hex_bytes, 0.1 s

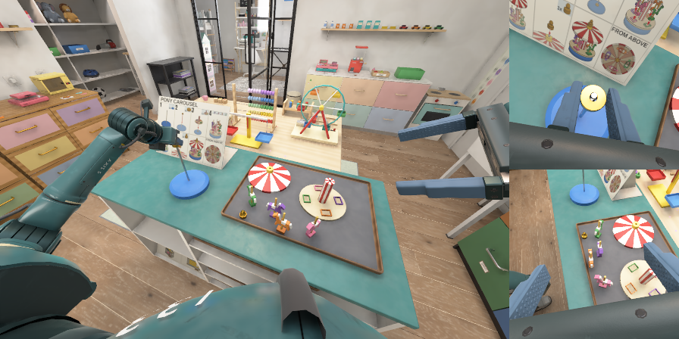R 239 160 211, -65 58 48, 46 -20 86, 110. L -290 331 532, 7 69 72, 100 0 -9, 29. Base. Camera 558, 0 66 75, 100 0 0

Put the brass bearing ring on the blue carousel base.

8008008008008008000007B67FE859800800800D88800800800
